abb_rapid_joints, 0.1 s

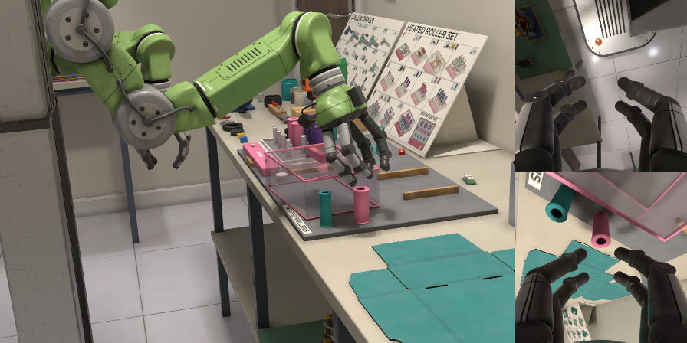R joints -6 -26 42 99 19 -124 4, 450 -261 887, 29 -37 -88, 79 61 0, 34, tips 18 -25 147, 18 25 147, -18 25 147, -18 -25 146. L joints -14 -65 20 138 143 114 142, 140 182 821, 0 0 -100, -96 26 0, 40, tips 18 28 147, 18 -28 147, -18 -28 147, -18 28 147. Torso joints 723. Base. Camera 51 -1343 1245, 18 94 -29, 98 -21 -6
T_ROB_R: MoveAbsJ [-5.6,-25.7,42.5,99.4,19.2,-123.7,3.6], vmax, fine, tool0;
T_ROB_R: g_MoveTo 34.0;
T_ROB_R: Set_thumb [18.4,-25.1,147.0];
T_ROB_R: Set_index [18.4,24.9,146.9];
T_ROB_R: Set_middle [-18.4,25.2,146.7];
T_ROB_R: Set_ring [-18.4,-25.1,146.3];
T_ROB_L: MoveAbsJ [-14.5,-65.0,20.1,137.8,142.7,113.6,141.8], vmax, fine, tool0;
T_ROB_L: g_MoveTo 40.3;
T_ROB_L: Set_thumb [18.3,28.4,146.9];
T_ROB_L: Set_index [18.4,-27.9,147.1];
T_ROB_L: Set_middle [-18.4,-27.8,146.6];
T_ROB_L: Set_ring [-18.4,28.1,146.7];
Set_torso [722.9];
Set_base [0.0,0.0,0.0];

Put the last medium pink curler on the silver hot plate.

T_ROB_R: MoveAbsJ [-5.8,-25.8,41.8,99.2,18.6,-122.6,3.4], vmax, fine, tool0;
T_ROB_R: g_MoveTo 34.4;
T_ROB_R: Set_thumb [18.4,-24.8,147.0];
T_ROB_R: Set_index [18.4,24.8,147.0];
T_ROB_R: Set_middle [-18.4,24.9,146.7];
T_ROB_R: Set_ring [-18.4,-25.9,146.1];
T_ROB_L: g_MoveTo 40.4;
T_ROB_L: Set_thumb [18.3,28.9,146.8];
T_ROB_L: Set_index [18.4,-28.7,147.0];
T_ROB_L: Set_middle [-18.4,-27.9,146.5];
T_ROB_L: Set_ring [-18.4,27.9,146.9];
Set_base [0.0,-0.1,0.0];
